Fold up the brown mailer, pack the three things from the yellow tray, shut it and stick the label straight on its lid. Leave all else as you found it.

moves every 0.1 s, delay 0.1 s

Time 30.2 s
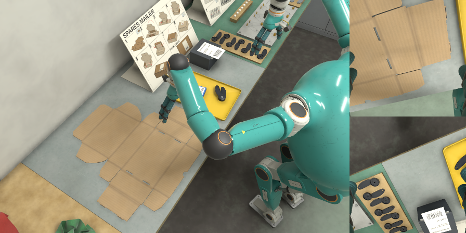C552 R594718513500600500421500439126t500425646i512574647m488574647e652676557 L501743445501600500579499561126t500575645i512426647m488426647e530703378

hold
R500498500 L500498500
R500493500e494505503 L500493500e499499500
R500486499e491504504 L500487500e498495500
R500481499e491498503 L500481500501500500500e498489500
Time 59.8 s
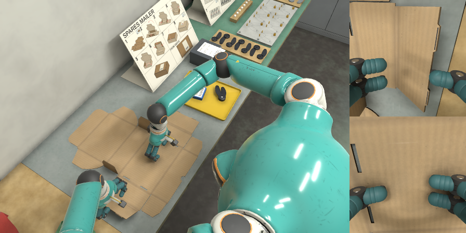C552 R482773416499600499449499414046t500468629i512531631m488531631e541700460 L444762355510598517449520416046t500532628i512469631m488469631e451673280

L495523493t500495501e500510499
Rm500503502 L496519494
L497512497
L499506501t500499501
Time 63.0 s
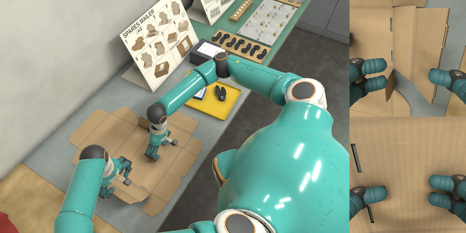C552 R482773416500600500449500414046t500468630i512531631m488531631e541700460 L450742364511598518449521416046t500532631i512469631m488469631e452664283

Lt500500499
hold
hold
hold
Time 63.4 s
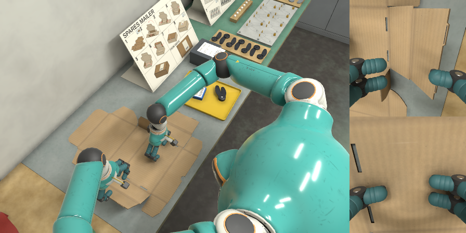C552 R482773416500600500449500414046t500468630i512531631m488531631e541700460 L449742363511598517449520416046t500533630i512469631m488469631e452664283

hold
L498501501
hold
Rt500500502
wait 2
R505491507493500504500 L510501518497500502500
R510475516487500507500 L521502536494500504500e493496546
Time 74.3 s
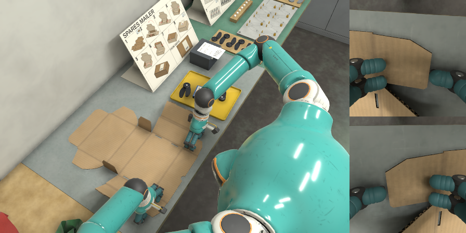C552 R517773424489598483450480416047t500467629i512532630m488532630e580697479 L475772356511598517449520416047t500533629i512468630m488468631e450676286

R497498495 L503498505
R498496496 L502496504t500496501
R499493497t500505500 L502493503
R499489497t500506499 L502489503t500493499
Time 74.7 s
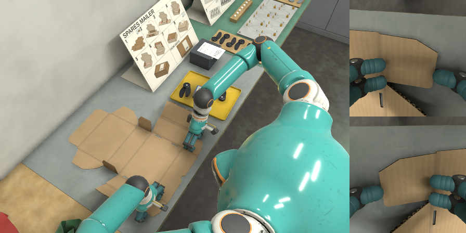C552 R516771423490598483450480416052t500463632i512532630m488532630e579698479 L476771358511598517449520416052t500537631i512468630m488468631e450676288

R497486496t500507498 L502486504
R496485494t500508497 L504484507t500492498
R495484492t500509497 L505484509t500491498
R494484489 L506485511t500490497
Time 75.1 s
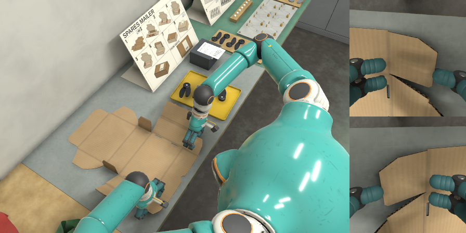C552 R516766422490598483449480416051t500463631i512532630m488532630e578695479 L477766358510598517449520416052t500537631i512468630m488468631e450673287

R492486487t500510497 L508486513t500489497
R491488485498500501500 L509487515502500499500t500489497
R491490484496500502500t500510498 L510490516504500497500t500489498
R491492485492499504500t500508500 L509492516508501495500t500491500
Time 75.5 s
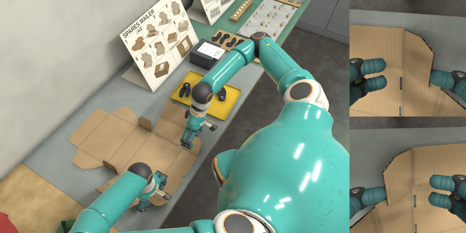C552 R513759418489598483449479416046t500469627i512532630m488532630e574693479 L479759362510598517450520416046t500532627i512468630m488468631e450669289

R492494486487499507500t500504502 L508494514513501492500e501502487
R493494488484500509500t500500503 L507494512516500490500t500500504
R494494489483500510500t500496504 L507494511516500490500t500503505
R494494489483500510500t500494505 L506495510517500490500t500506505
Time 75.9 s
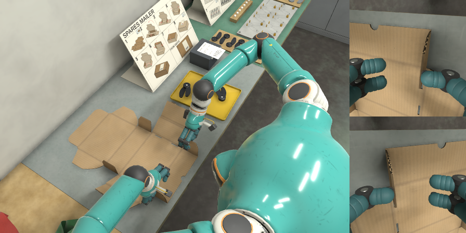C552 R510756413480592465453460422039t500476626i512532630m488532630e578694480 L482755368521591535453541422038t500523627i512468630m488468631e450670285

R494496490483500510500t500493504e523506501 L506496510517500489500t500507504
R494498490483500510500t500493503 L506498509517500489500t500508503
R494499491483500510500t500495502 L505498510517500490500t500505501
R495501491483500510500t500497501 L505501509516500490500t500504500
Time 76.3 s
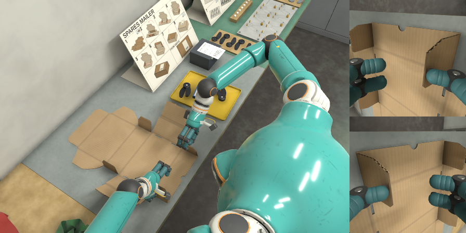C552 R507754408467577445461436434046t500469631i512532630m488532630e587697480 L485754373534576555461565435046t500531631i512468630m488468631e452675277

R495502491483501510500 L505503509516499490500
R494505491486501509500t500499500 L505506509514499492500
R493508490492500506500t500499500 L506508510509500495500
R494510491496500503500 L505510509505500498500
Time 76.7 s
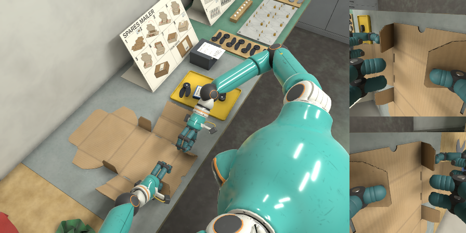C552 R505755403458558430470419450048t500466631i512532630m488532630e594706478 L488755377542558569470581450049t500534631i512468630m488468631e455688270

R497512494 L504512506
R499514497 L503514503
R499514498t500501500 L502513502t500499500
R499511499 L501511501
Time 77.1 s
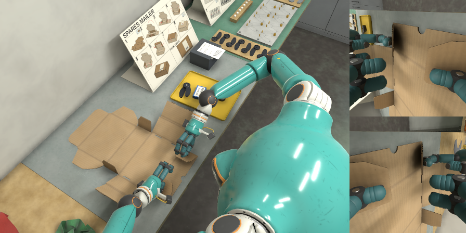C552 R503760401457556429472417452048t500466631i512532630m488532630e593712476 L489760380543556571471583452048t500534631i512468630m488468631e455694272

R500505499
R503491504503500498500 L497492495497500502500e496480502
R508473512509500494500t500499501 L492473487491500505500
R511465519514500492500 L489463482486500508500
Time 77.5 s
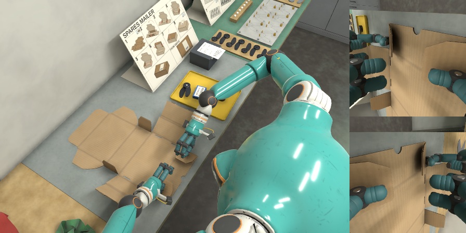C552 R504759402459559431469419449047t500467631i512532630m488532630e593712476 L488759378541559569469580449047t500533631i512468630m488468631e454693273

R512471521516500491500t500500499e495455511 L489470480484501509500t500500499
R511479522516500490500t500501498 L485480480483501510500
R509485525516500489500 L481486480483500510500
R506490529516499490500 L476489481483500510500
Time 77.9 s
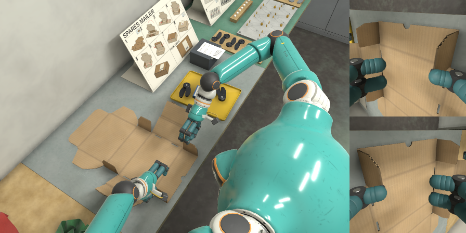C552 R509747412468579447459438433047t500468630i512532630m488532630e591693481 L482747369532579553459562433047t500533630i512468630m488468631e454671272

R503495534516499490500 L472494482483500510500
R502497532514500491500 L473497484485500509500
R501498525511500493500 L478499488489500507500e500489507
R500499516508500495500 L486500492493500504500
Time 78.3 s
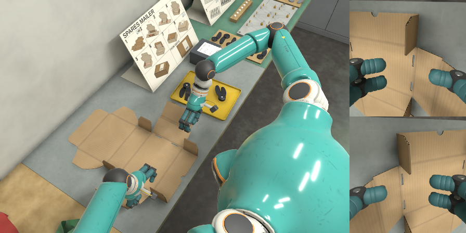C552 R511745426480592466453460421047t500468630i512532630m488532630e588685482 L471745361520592533453539421047t500533630i512468630m488468631e455663273

hold
L499500499
hold
hold
hold
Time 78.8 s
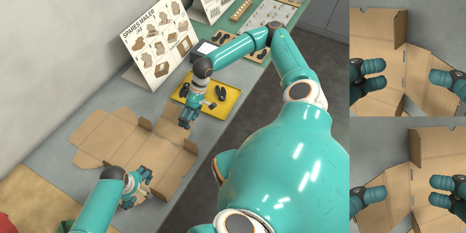C552 R511745429483594471451466420047t500468630i512532630m488532630e586684482 L468745360518594530452535419047t500533630i512468630m488468631e455661274

hold
R501500499 L501500500
hold
L501500500
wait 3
Lt500504505i500495505m500495505
Lt500513512i500482514m500482514
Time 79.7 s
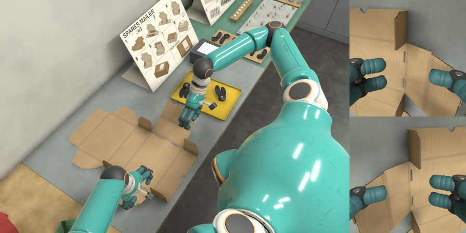C552 R511745428482594471451466420047t500468630i512532630m488532630e586684482 L469745360518594530452535419047t500533630i512468630m488468631e455661274

Lt500532516i500468516m500468516
Lt500532511i500466510m500466510
Lt500527502m500478502
Li500490499m500490499
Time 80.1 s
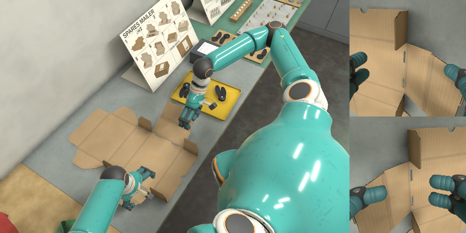C552 R511745429483594471451466420047t500468630i512532630m488532630e586684482 L469745360518594530452535419109t500562647i512436647m488436647e455661274

hold
hold
Lt500501500
Ri500500501
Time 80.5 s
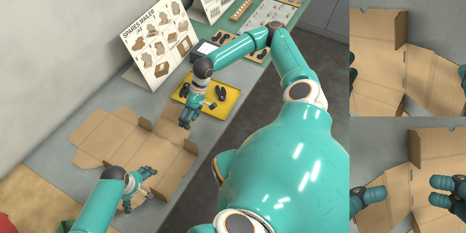C552 R511745429482594471451466420047t500468630i512532630m488532630e586684482 L469745360518594530452535419126t500575645i512426646m488426647e455661274

Rt500495506i500505506m500505506
Rt500482514i500518514m500518514
Rt500468515i500532515m500532515
Rt500469510i500534509m500534509
Rt500479503
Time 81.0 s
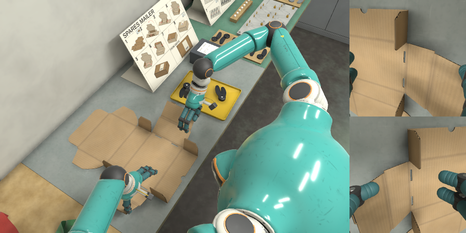C552 R511745429483594471451466420084t500449644i512551644m488551644e586684482 L469745360518594530452535419126t500575645i512426646m488426647e455661274

Rt500487499i500510500m500510500
Rm500503500
Rt500497499
hold
